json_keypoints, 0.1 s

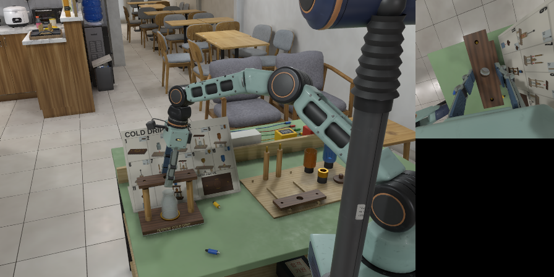R 406 572 180, -9 23 -97, 94 34 -1, 55. Base. Camera -659 359 805, 91 6 -41, 6 -100 -2
{"arm": {"points": [416.5, 544.9, 296.2, 370.6, 559.6, 180.0, 441.4, 584.8, 179.6]}, "base": [0.0, 0.0, 0.000]}

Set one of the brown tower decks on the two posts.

{"arm": {"points": [416.3, 544.7, 289.3, 375.4, 561.2, 173.0, 436.6, 583.1, 172.8]}, "base": [-0.1, -0.1, 0.000]}
